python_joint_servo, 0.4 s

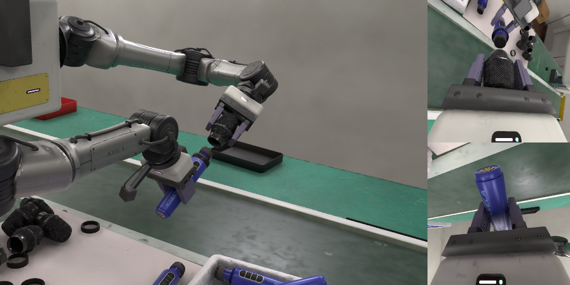R joints 75 18 -87 102 75 -61 1, 472 87 134, 6 50 -87, -99 12 0, 36. L joints 60 63 -59 103 128 -70 148, 482 247 228, -10 -82 -57, -85 -23 47, 52. Torso joints 278. Camera 985 -750 581, -44 84 -32, 87 48 7
right.servo_j([1.311, 0.313, -1.519, 1.782, 1.314, -1.069, 0.011])
right.gripper.move(0.036)
left.servo_j([1.051, 1.092, -1.030, 1.799, 2.228, -1.229, 2.588])
left.gripper.move(0.052)
torso.move(0.278)

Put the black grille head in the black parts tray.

right.gripper.move(0.000)
left.servo_j([1.031, 1.284, -1.016, 1.800, 2.172, -1.376, 2.475])
left.gripper.move(0.045)
